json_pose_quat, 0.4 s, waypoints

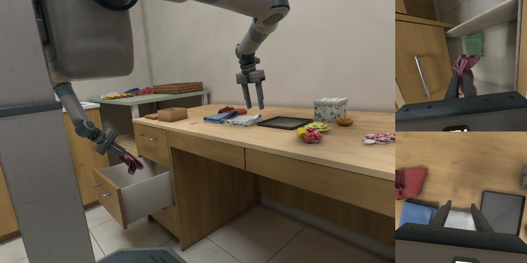R 763 1 796, 21 -1 -98, -4 -100 0, 60. L 313 510 576, 68 -3 -73, -73 3 -68, 12. Base. Camera -164 -670 962, 62 75 -23, 75 -65 -9
{"right": {"position": [0.763, 0.001, 0.796], "rotation": [0.003, 0.994, -0.018, 0.108], "gripper": 0.060}, "left": {"position": [0.313, 0.510, 0.576], "rotation": [0.254, -0.645, 0.670, -0.267], "gripper": 0.012}, "base": [0.000, 0.000, 0.000]}

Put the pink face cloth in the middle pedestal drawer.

{"right": {"rotation": [0.002, 0.994, -0.018, 0.107]}, "left": {"position": [0.362, 0.558, 0.527], "rotation": [0.261, -0.642, 0.667, -0.274], "gripper": 0.010}, "base": [0.000, 0.000, 0.001]}
